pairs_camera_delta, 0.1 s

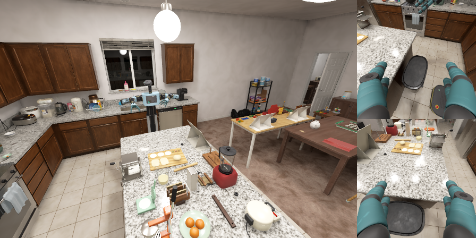R -651 -125 2246, 40 81 -43, -88 20 -43, 112, tips 19 -66 131, 19 66 131, -19 66 131, -19 -66 131. L -267 -241 2494, -63 74 -23, -62 -30 73, 112, tips 19 66 131, 19 -66 131, -19 -66 131, -19 66 131. Base. Camera 1127, -2 -92 -40

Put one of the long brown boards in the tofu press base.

R: position x=+0 y=+0 z=+0 thumb thumb_x=+0 thumb_y=+0 thumb_z=+0 index index_x=+0 index_y=+0 index_z=+0 middle middle_x=+0 middle_y=+0 middle_z=+0 ring ring_x=+0 ring_y=+0 ring_z=+0 | L: position x=+0 y=+0 z=+0 | base forward=+0 left=-48 turn_left=+2.7
